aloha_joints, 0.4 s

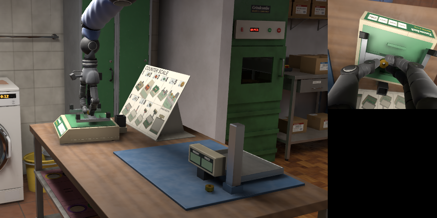R joints 85 8 -105 92 -75 -5 86, 696 126 115, 0 0 -100, 3 100 0, 12, tips 0 -17 176, 15 16 176, -15 19 178. Torso joints 901. Base. Camera 44 -1461 493, 53 82 -21, 85 -53 3
[1.486, 0.140, -1.825, 1.605, -1.314, -0.095, 1.498, 0.08, 0.000, -0.017, 0.176, 0.015, 0.016, 0.176, -0.015, 0.019, 0.178, 0.901, 0.000, 0.000, 0.000]

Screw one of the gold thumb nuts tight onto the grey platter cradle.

[1.427, 0.146, -1.741, 1.591, -1.388, -0.146, 2.277, 0.00, 0.000, -0.007, 0.172, 0.015, 0.012, 0.175, -0.015, 0.010, 0.175, 0.900, 0.000, 0.000, 0.000]
